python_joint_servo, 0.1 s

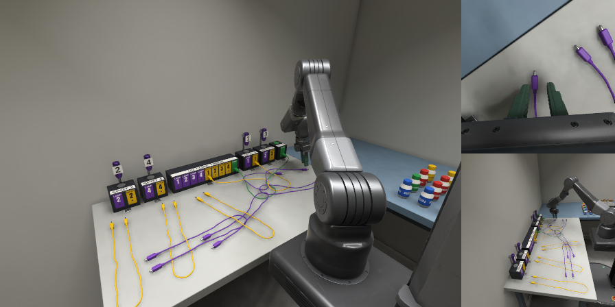R joints 33 64 62 -14 54 94, 538 -440 53, -9 -17 -98, -88 48 0, 27. Torso joints 495. Base. Camera -173 452 585, 78 -48 -40, -53 -85 -2
arm.servo_j([0.579, 1.109, 1.087, -0.244, 0.938, 1.636])
arm.gripper.move(0.027)
torso.move(0.495)
base.move(0.000, 0.000, 0.000)

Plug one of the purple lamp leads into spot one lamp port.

arm.servo_j([0.578, 1.151, 1.048, -0.243, 0.947, 1.694])
